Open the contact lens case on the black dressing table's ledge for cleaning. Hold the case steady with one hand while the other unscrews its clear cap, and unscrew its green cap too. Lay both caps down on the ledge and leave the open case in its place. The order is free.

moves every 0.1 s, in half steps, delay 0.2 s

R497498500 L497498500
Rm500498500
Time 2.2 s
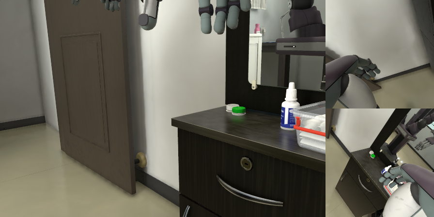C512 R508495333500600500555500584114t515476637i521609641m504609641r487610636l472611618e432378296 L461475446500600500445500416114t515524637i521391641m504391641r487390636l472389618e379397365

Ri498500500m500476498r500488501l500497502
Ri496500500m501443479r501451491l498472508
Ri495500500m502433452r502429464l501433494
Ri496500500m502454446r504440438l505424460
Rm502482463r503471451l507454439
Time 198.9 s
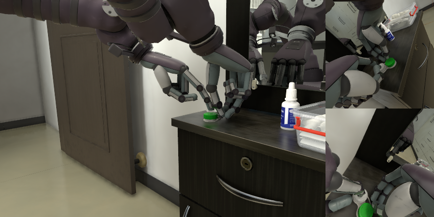C512 R533537406499600506589498545000t515541638i523549639m506547639r491533568l478532561e466456311 L509540421518598498403518513000t535411605i530380639m505468567r491470561l478470556e388476398

R494486500501510499500t500475503i502518502m500519502r500500503
R489494501501516499500i500512501 Li499508503
R486498501500518500500 Li499509503
R486498501499520499500t500498500 Li499510503
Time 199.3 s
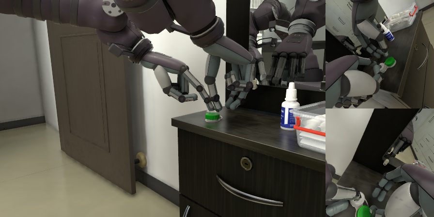C512 R533534406499600507591498542031t515520640i524566640m506565640r491533570l478532562e465454311 L509540421518598498403518513000t535411605i531380639m505468567r491470561l478470556e389476398

R487498502500520500500
R487498502500520500500 Li498510504
R487496502500518500500 Li498510504
R486496501499518499500e502502510 Li498511504
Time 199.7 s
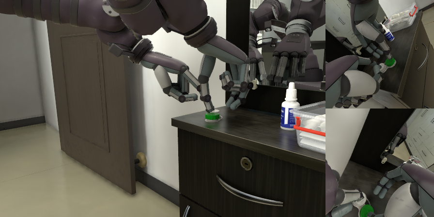C512 R531534407500600507595498532037t515516640i523568640m506568640r491533570l478532562e464453313 L509540421518598498403518513000t535411605i530381639m505468567r491470561l478470556e389476398

R485496502499520499500
R486498501500520500500
R487498502500518500500 Li499511503
R489500501500516500500
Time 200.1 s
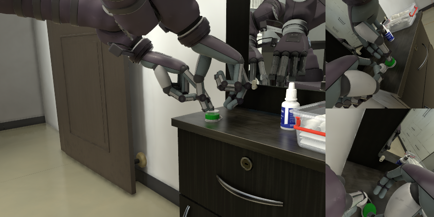C512 R529533407501600506598497522037t515516640i523568640m506568640r491533570l478532562e464453314 L509540421518598498403518513000t535411605i530381640m505468567r491470561l478470556e389476398

R490498502500512500500
R493498502500508500500 Li498511503
Li498511504
hold
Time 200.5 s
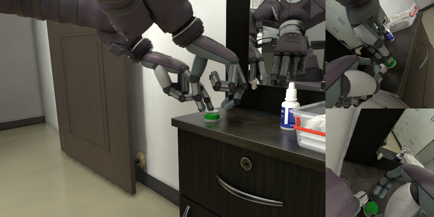C512 R527534407502600506599498513037t515516640i523568640m506568640r491533570l478532562e464453316 L509540421518598498403519513000t535411605i530382640m505468567r491470561l478470556e389476398

hold
hold
L493506499i499510503
L491498498
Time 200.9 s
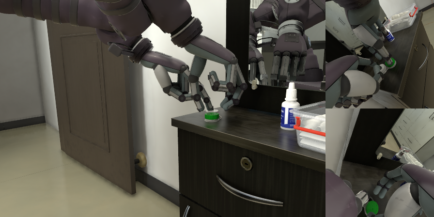C512 R527534407502600506599498512037t515516640i523568640m506568640r491533570l478532562e464453316 L509539421519598498403519513000t535411605i529383640m505468567r491470561l478470556e388476398

L490492499
L487486499
R497498497500502500500 L473484506504504504500i499506502
R496498496 L455482513509506502500i500503501
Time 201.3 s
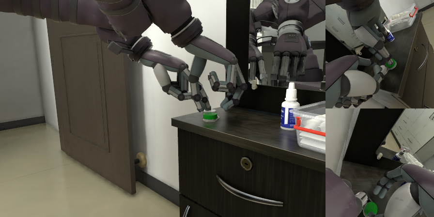C512 R527534407501600506599498512037t515516640i523568640m506568640r491533570l478532562e464453316 L508539421518598498403518513000t535411605i529387642m505468567r491470561l478470556e388475398

R496500496500504500500 L443480518514510502500i500502501
R496504496500506500500 L440478518517514502500i501496499
R496512496 L441478514521516500500i501492497
R496518496500504500500 L444480514523518499500i501492497
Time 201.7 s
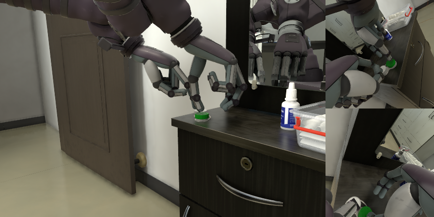C512 R527534407501600506599498510037t515516640i523568640m506568640r491533570l478532562e463452316 L501536424516599503403515519000t535411605i529391643m505468567r491470561l478470556e382466400

R497520497 L447480511524520497500
R497520497t500505500i500496500m500495500 L449480508525522496500
R497522497 L453480504528524496500
Ri500496500m500495500 L457480499531526493500
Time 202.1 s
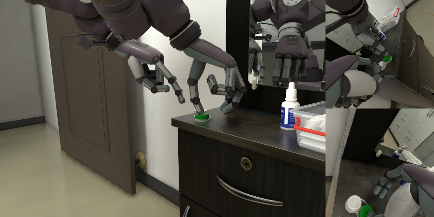C512 R527535406502600506600498509036t515516639i523567640m506567640r491533570l478532562e464453316 L492533426518597514406513531000t535411605i530383640m505468567r491470561l478470556e375457402

Ri500496500m500495500 L460480496532528491500
Rt500504500i500496500 L464482492532528489500
Ri500496500 L467482489532530489500
Rt500502501 L468482485532530486500
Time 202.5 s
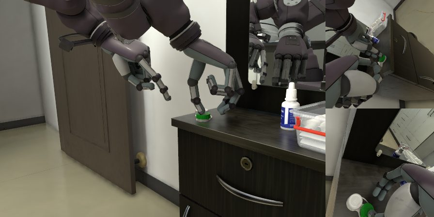C512 R527535407501600507600499509025t515521639i523561640m506560640r491533570l478532562e464453316 L486530427526592528412511547000t535411605i530383640m505468567r491470561l478470556e367450403

Rt500502501 L471482482533532484500
L475484474532532483500
Rt500498501m500499500 L477486471532532480500
R498518496499502499500t500502500i500497499m500497499r500500498l500500499 L481486467530534479500
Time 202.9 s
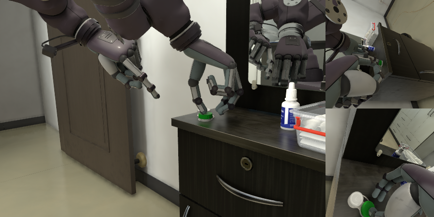C512 R527535407501600507600498509019t515525638i523559640m506559640r491533570l478532562e464453316 L483527425537585537421508561000t535411605i530383640m505468567r491470561l478470556e361446403

R498518496499510499500t500506499i500495498m500494498r500500496l500500497 L483486463529534477500
R497518497499518499500t500508499i499494498m500494498 L485486460527534476500
R497516497499530499500t500507499r500500496l500501497 L488486454526532475500
R498514496499534499500t499492503i501505502m500505502r500500503l500500503 L489488452524530476500
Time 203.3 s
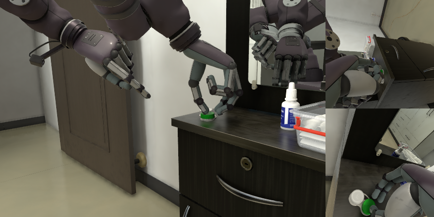C512 R527536406501600507600498506010t516530637i523555639m506555639r491533568l478532560e464453316 L481524420554573542435505576000t535411605i530383640m505468567r491470561l478470556e355443406

R498514496499528499500t499487504i501505502 L493492464516522482500
Rt499485505i501506502
Rt498484505i500502501
Rt498484504i500499500 L498498496
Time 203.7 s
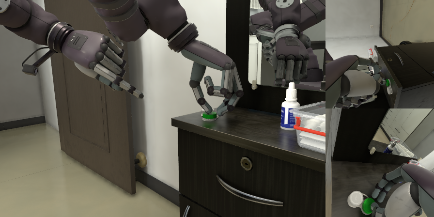C512 R527536406503600506600497490011t516533637i524559641m506558640r491533569l478532562e464454320 L480522413569560541447502585000t535411605i530383640m505468567r491470561l478470556e349443411

Rt498485504i500499500 L499498499
Rt498486503
hold
Rt497489502
